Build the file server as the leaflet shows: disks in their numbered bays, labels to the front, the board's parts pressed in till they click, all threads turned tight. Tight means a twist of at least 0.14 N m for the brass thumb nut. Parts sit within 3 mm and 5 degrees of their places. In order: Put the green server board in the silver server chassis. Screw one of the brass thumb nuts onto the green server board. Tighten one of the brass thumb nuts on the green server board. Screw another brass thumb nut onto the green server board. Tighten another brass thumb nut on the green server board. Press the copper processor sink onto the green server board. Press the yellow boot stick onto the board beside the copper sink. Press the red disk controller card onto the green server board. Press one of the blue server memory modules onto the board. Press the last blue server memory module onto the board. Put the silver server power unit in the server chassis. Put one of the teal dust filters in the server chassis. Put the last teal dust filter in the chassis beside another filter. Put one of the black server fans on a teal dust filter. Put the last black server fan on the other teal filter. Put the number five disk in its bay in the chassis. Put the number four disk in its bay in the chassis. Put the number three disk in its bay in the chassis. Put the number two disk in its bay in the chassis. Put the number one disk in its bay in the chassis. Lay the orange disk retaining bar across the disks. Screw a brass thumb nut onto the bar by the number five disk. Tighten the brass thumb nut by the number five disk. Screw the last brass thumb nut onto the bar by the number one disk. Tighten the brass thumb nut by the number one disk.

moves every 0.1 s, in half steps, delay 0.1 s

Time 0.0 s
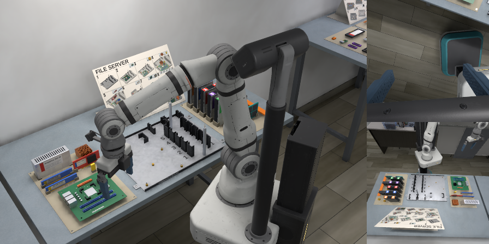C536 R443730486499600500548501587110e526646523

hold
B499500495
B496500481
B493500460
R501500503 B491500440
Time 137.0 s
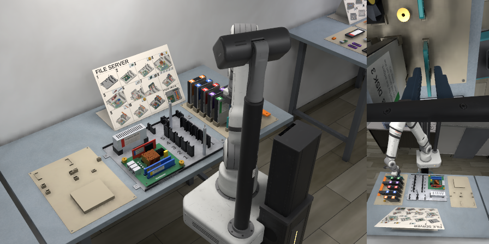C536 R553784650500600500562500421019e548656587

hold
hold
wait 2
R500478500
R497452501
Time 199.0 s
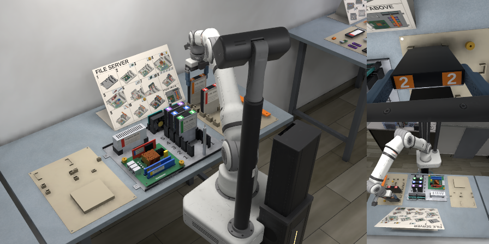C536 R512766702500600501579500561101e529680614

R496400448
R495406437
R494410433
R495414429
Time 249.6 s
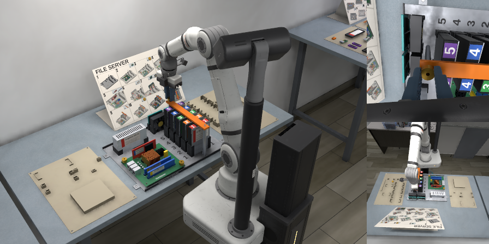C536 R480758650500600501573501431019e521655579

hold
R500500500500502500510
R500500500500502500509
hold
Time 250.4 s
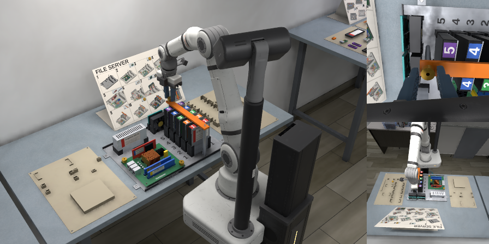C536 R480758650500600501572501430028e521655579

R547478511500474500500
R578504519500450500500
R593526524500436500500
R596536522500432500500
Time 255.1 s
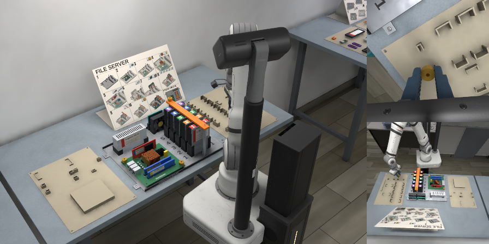C536 R549775648501600502471499596020e546653581

R445454422497432501500
R446454420499432502500
R445454422500430500500
R445456422498430499500
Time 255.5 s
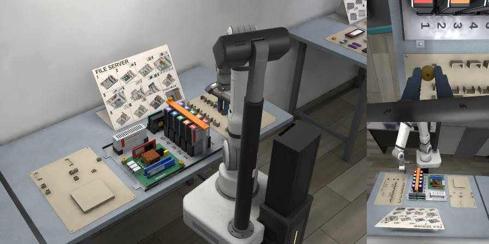C536 R537765631500600501427499568020e543646562

R445460422497430501500
R445464422497432501500
R447470422499432502500
R450476427499436502500
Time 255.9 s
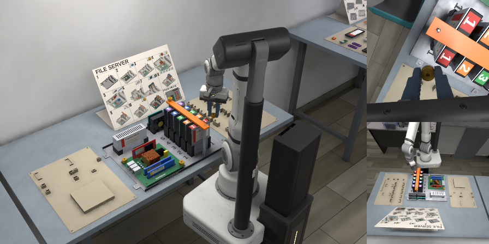C536 R525757614501600501403500523020e543644543

R459484443497448501500
R472492464498464499500
R485502482500480500500
R494508492
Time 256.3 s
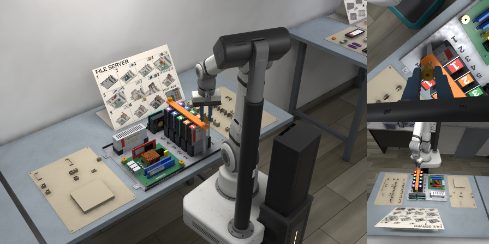C536 R517754603500600501401501489020e547644532

R499506497
hold
hold
hold
R497506501
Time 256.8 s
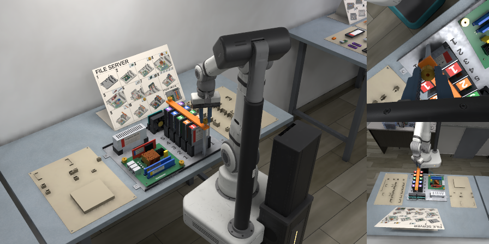C536 R517755603500600501401500488020e547644532

R497512501
R500514500
R501512498500508500500
R500508500500546500500
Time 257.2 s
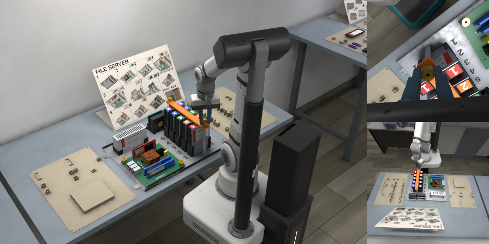C536 R516758603500600501401500488020e547644533

R499504502500586500500
R500502500500606500500
R500502500500610500500
R500502500500610500500
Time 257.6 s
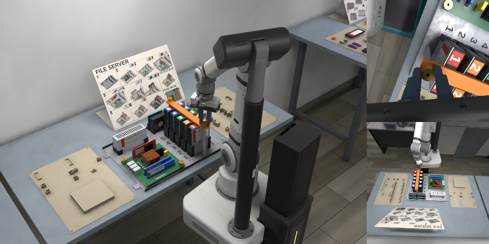C536 R516758603500600501413500549020e546644534

R500502500500610500500
R500502500500610500500
R500502500500610500500
R500502500500610500500
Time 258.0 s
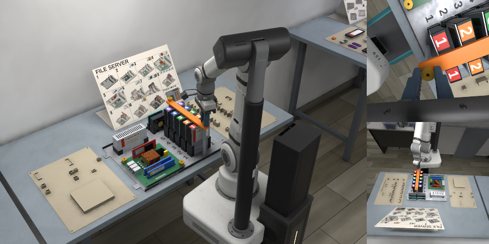C536 R516758603500600501475499597020e546644534

R500502500500610500500
R500502500500610500500
R500502500500610500500
R500502500500610500500
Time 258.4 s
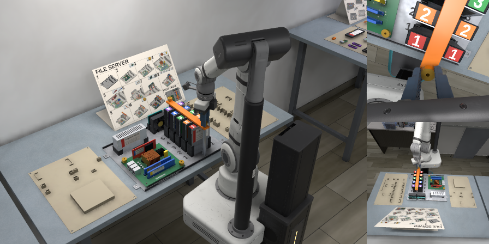C536 R516758603500600501554499584020e546644534

R500502500500610500500
R500500500500610500500
R500500500500610500500
R500500500500610500500
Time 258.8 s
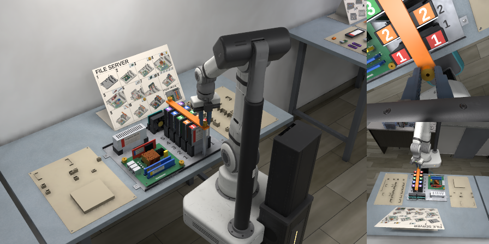C536 R516758603500600500598500519020e546644534

R500500500500610500500
R500500500500610500500
R500500500501610498500
R500500500501610498500
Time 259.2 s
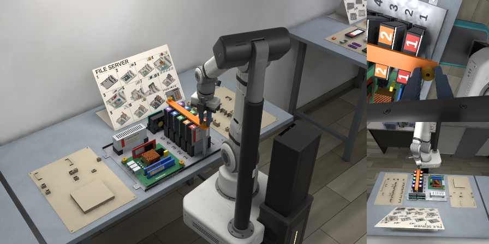C536 R516758603500600501581501441020e546644534

R500500500500610500500
R500500500500610500500
R500500500500610500500
R500500500500610500500
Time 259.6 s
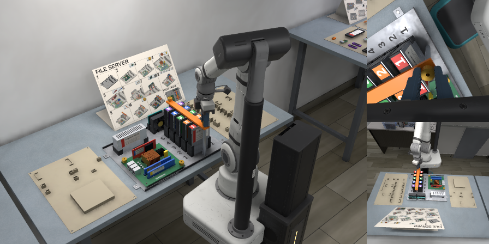C536 R516758603500600501513501401020e546644534

R500500500500610500500
R500500500500610500500
R500500500500602500500
R500500500500566500500
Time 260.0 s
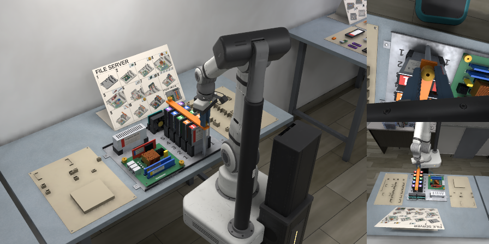C536 R516758603500600501437501422020e546644534

hold
hold
R500500500500500500500
hold
R500500500500492500510
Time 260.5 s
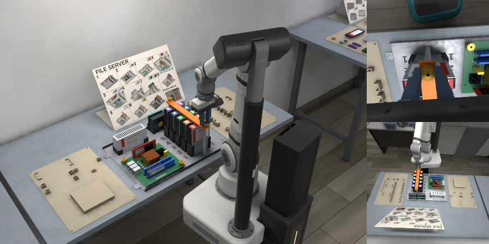C536 R516758603500600501423500436020e546644534

R500500500500454500508
R500500500500414500500
R500500500500394500500
R500500500500390500500
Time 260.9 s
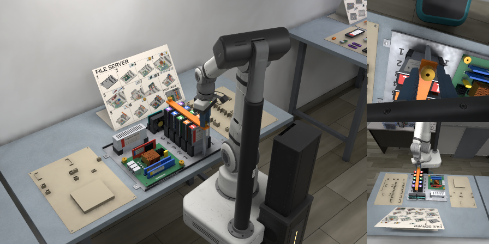C536 R516758603500600501456501410028e546644534

R500500500500390500500
R500500500500390500500
R500500500500390500500
R500500500500390500500
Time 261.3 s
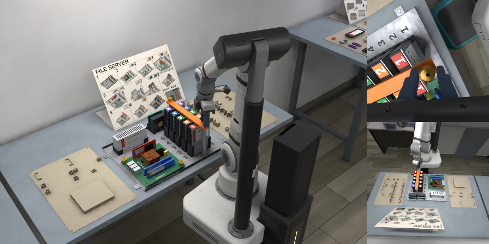C536 R516758603500600501536501407028e546644534

R500500500500390500500
R500500500500390500500
R500500500500390500500
R500500500500390500500
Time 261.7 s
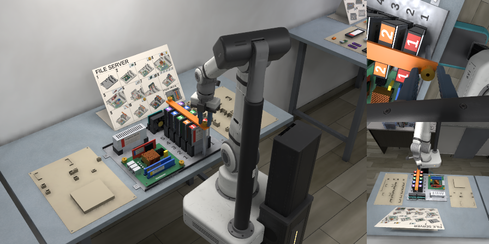C536 R516759603500600501593501462028e546644534

R500500500500390500500
R500500500500390500500
R500498500501390498500
R500498500501390498500
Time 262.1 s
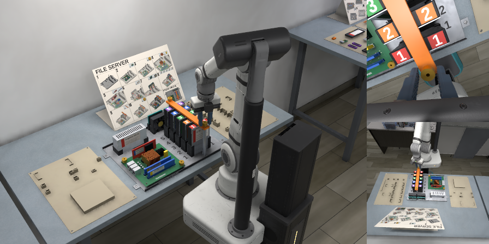C536 R516759603499600501591500542028e546644534

R500500500500390500500
R500500500498390499500
R500500500500390500500
R499500502500390500500
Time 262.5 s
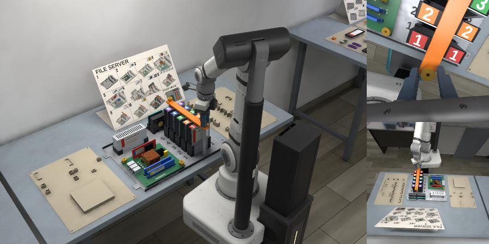C536 R516758603500600501532499595028e546644534

R500500500500390500500
R500500500500390500500
R500500500500390500500
R500500500500390500500
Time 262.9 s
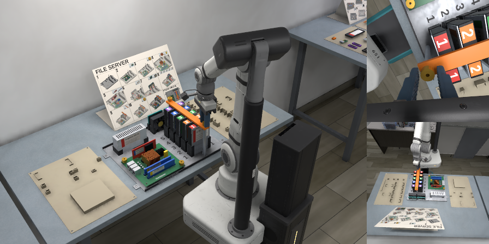C536 R516758603500600501452499588028e546644534

R500500500500390500500
R500500500500390500500
R500498500500390500500
R500500500500404500489
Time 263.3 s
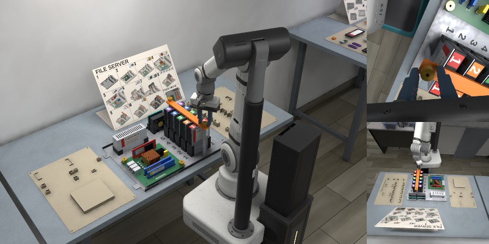C536 R516758603500600501403500525028e546644534

R500500500500480500500
R500500500500562500500
R500500500500602500500
R500500500500610500500
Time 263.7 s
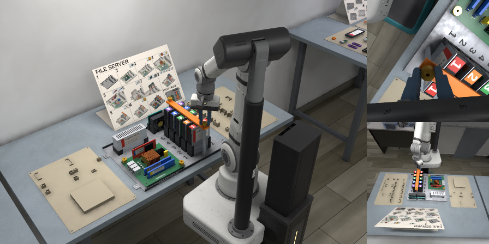C536 R516759603500600501404500528021e546644534

R500498500500612500496
R500498500500612500500
R500498500500610500500
R500498500500610500500
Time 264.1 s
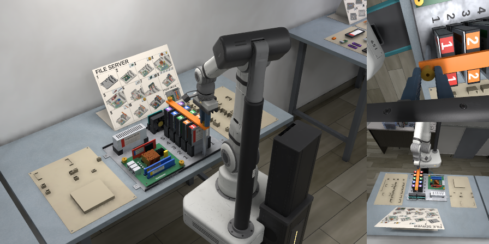C536 R516759603500600500455500589021e546644534

R500498500500610500500
R500498500500610500500
R500498500500610500500
R500498500501610498500
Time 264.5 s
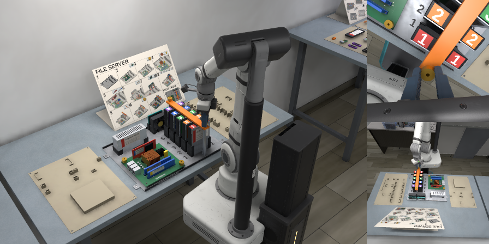C536 R516759603500600500535500594021e546644534

R500498500501610498500
R500498500500610500500
R500498500502612501500
R500498500500612500500
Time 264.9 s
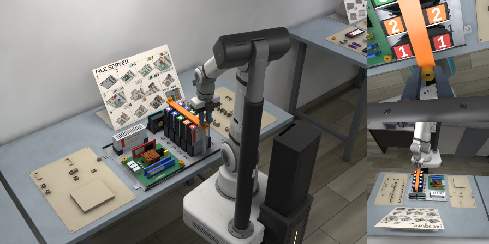C536 R516759603500600500592500539021e546644534

R500498500500610500500
R500498500500610500500
R500498500500610500500
R500498500500610500500
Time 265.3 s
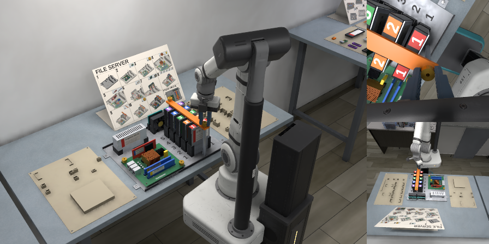C536 R516759603500600501591500459021e546644534

R500498500500610500500
R500498500500610500500
R500498500500610500500
R500498500500610500500
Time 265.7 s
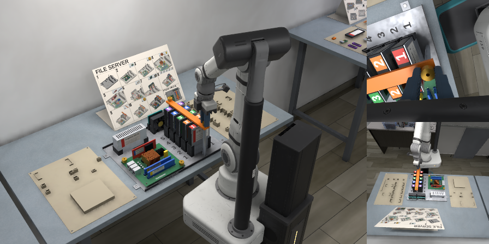C536 R516759603500600501533501406021e546644534

R500498500501610498500
R500498500501612498500
R500498500500612500500
R500498500500602500500
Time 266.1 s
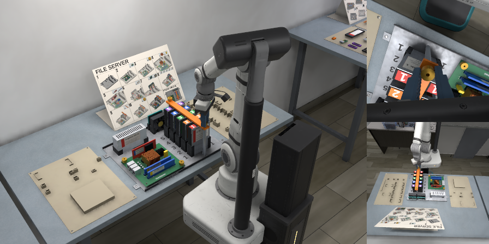C536 R516759603500600501453501412021e546644534

R500498500500564500500
R500498500500524500500
hold
hold
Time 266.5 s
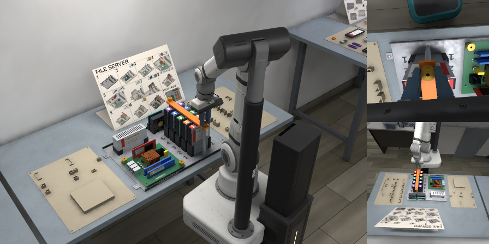C536 R516759603500600501423500436021e546644534

R500498500500454500510
R500498500500408500507
R500498500500392500500
R500498500500390500500
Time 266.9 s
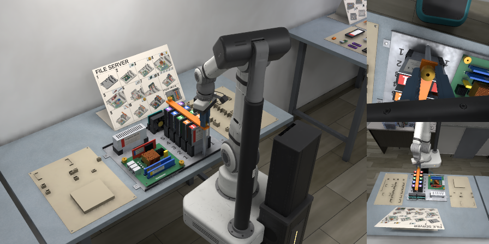C536 R516759603500600501456501410027e546644534

R500500500500390500500
R500500500500390500500
R500500500500390500500
R500500500500390500500
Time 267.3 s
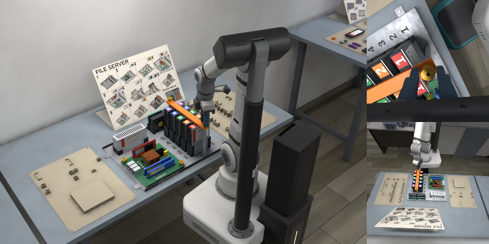C536 R516758603500600501536501407028e546644534

R500500500498390499500
R500500500498390499500
R500500500500390500500
R500500500500390500500
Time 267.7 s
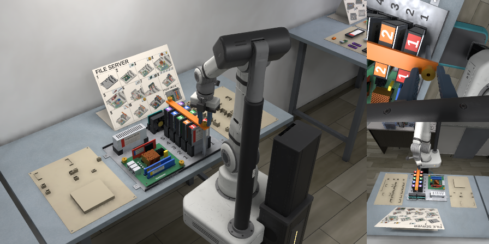C536 R516759603500600501593500462028e546644534

R500498500500390500500
R500500500500390500500
R500500500500390500500
R500500500498390499500
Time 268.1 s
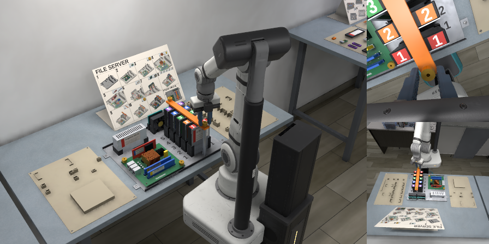C536 R516759603500600501591500542028e546644534

R500500500498390499500
R500500500500390500500
R503498499500388500500
R502498501500388500500
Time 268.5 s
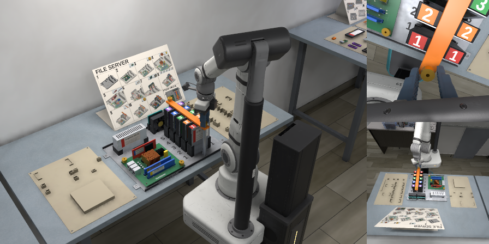C536 R516758603500600501532499595028e546644534

R499500502500390500500
R498500499500390500500
R501500498500390500500
R500500500500390500500
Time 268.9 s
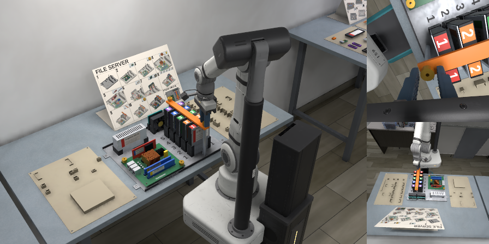C536 R516758603500600501452500588028e546644534

R500500500500390500500
R500500500500390500500
R500500500499390502500
R500500500499404502489
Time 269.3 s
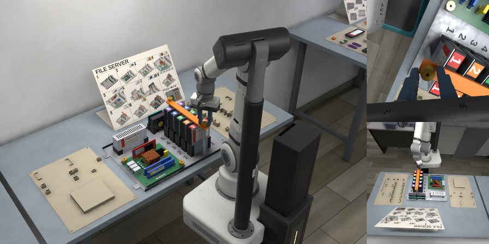C536 R516758603500600501403500525028e546644534

R500500500500480500500
R500500500500562500500
R500498500500604500500
R500498500500612500500
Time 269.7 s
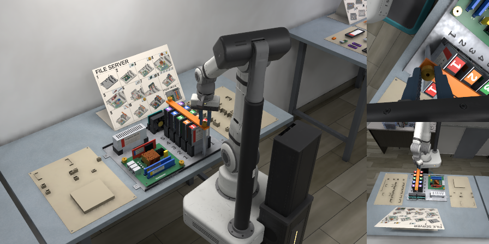C536 R516759603500600501404500528020e546644534

R500498500500610500500
R500498500500610500500
R500498500500610500500
R500498500500610500500
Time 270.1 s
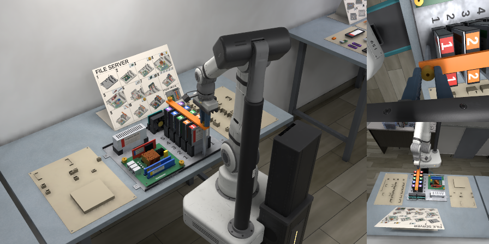C536 R516759603500600501455499589020e546644534

R500498500500610500500
R500498500500610500500
R500498500500610500500
R500498500500612500500
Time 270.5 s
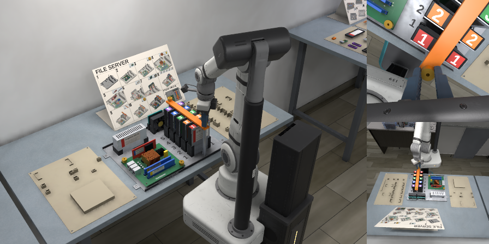C536 R516759603500600501534499594020e546644534

R500498500500612500500
R500498500500610500500
R500498500500610500500
R500498500500610500500
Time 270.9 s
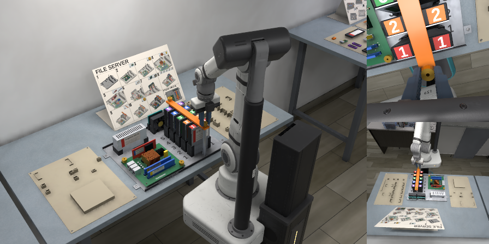C536 R516759603500600501592500539020e546644534

R500498500500610500500
R500498500500610500500
R500498500500610500500
R500498500500610500500
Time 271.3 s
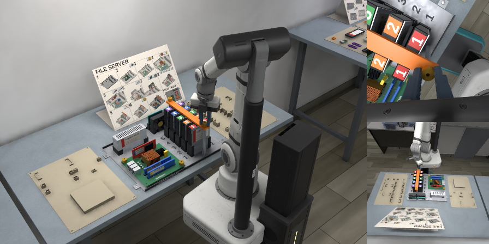C536 R516759603500600501591500459020e546644534

R500498500500610500500
R500498500500610500500
R500498500500610500500
R500498500500612500500
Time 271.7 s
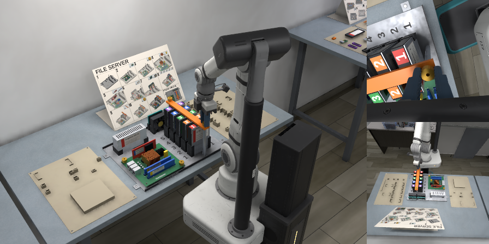C536 R516759603500600501533501406020e546644534

R500498500500612500500
R500498500500610500500
R500498500500610500500
R500498500500602500500
